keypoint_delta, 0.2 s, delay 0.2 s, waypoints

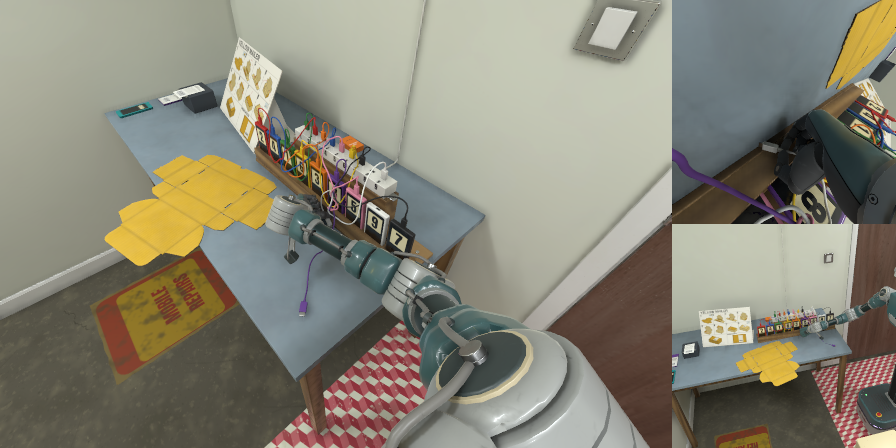R -22 613 623, 79 40 47, -62 49 62, 0, tips 18 37 106, 19 52 108, 7 44 69, -10 40 61, -21 39 55. Base. Head -41 46. Camera 1444, 0 72 69, 100 0 0

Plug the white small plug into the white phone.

R493498495t500504498i501496498m500501496r500502497l500500498 B500500499
